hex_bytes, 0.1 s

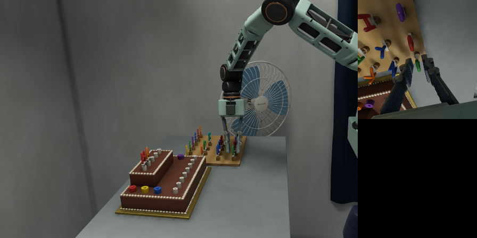R 165 473 1236, -4 99 -17, 96 0 -27, 24. Base. Camera 539, -2 27 96, 100 8 0

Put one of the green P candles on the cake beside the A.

800800800800800800FF6800800800
